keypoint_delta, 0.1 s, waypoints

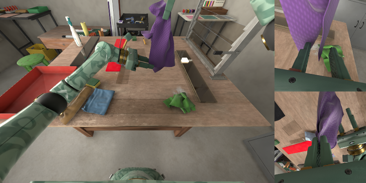R 101 75 409, -6 93 37, -29 34 -90, 3. L 65 266 402, 95 31 6, 6 2 -100, 36. Base. Head 0 50. Camera 497, 0 77 64, 100 0 0

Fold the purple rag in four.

R500500500501499504499502496 L500500500498499536502501464 B500500500 E504501
